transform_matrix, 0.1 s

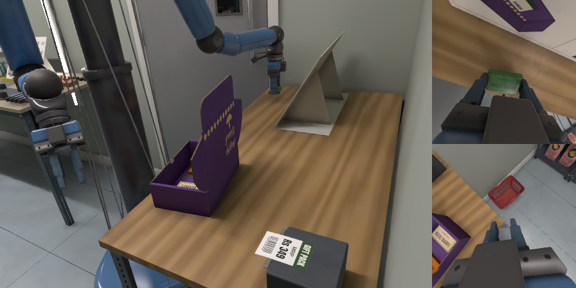R 457 -161 155, 58 2 -81, 3 -100 0, 28. L -23 660 52, 0 0 -100, 75 -66 0, 69. Base. Camera 1115 -64 513, -83 31 -47, 39 91 -10
right matrix: 0.811 0.027 0.584 0.457 0.022 -1.000 0.016 -0.161 0.584 0.000 -0.812 0.155; gripper: 0.028
left matrix: 0.662 0.750 -0.001 -0.023 0.750 -0.662 -0.001 0.660 -0.002 0.000 -1.000 0.052; gripper: 0.069
base: 0.000 0.000 0.000

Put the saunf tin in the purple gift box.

right matrix: 0.811 0.027 0.584 0.457 0.021 -1.000 0.016 -0.161 0.584 -0.001 -0.812 0.155
left matrix: 0.681 0.732 -0.007 -0.003 0.732 -0.681 0.017 0.649 0.008 -0.016 -1.000 0.061; gripper: 0.067
